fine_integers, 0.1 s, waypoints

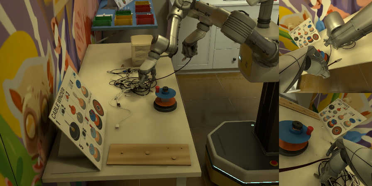R 675 136 59, 0 0 -100, 73 69 0, 27, tips 15 21 122, 17 80 123, 7 47 81, -11 43 71. L 448 129 212, -13 -6 -99, -93 -35 14, 0, tips 19 -49 123, 19 -61 124, 7 -49 68, -11 -46 60. Base. Camera 707 1554 838, 1 -86 -50, -100 1 -3
67538,13642,5878,-12413,-28844,6,2693,1479,2063,12193,1673,8041,12302,654,4710,8056,-1101,4330,7088,44804,12859,21248,24882,-17144,-1103,0,1929,-4865,12269,1902,-6127,12408,686,-4853,6777,-1086,-4623,6022,0,0,0

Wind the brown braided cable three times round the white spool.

67559,13693,4344,-12420,-28847,-25,2757,1456,1927,12191,1649,8038,12366,709,4738,8032,-1102,4323,7088,44799,12781,21279,25033,-17034,-1131,16,2313,-7586,10603,2482,-3576,10622,683,-4755,6911,-1080,-4499,6169,-9,-68,0
